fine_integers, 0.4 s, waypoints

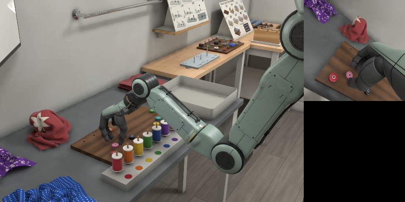R 592 285 54, 0 0 -100, 89 46 0, 35, tips 19 29 149, 31 83 150, 8 83 150, -13 48 80. Base. Camera -435 684 701, 80 -43 -41, -47 -88 1
59161,28479,5402,-16366,-26797,-25,3522,1929,2909,14879,3077,8333,15011,789,8349,14995,-1341,4840,8001,0,0,0

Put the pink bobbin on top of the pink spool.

59175,28480,3296,-16342,-26816,-76,3537,1941,2936,14883,3075,8263,15008,785,8291,14996,-1339,4839,8012,9,-1,5
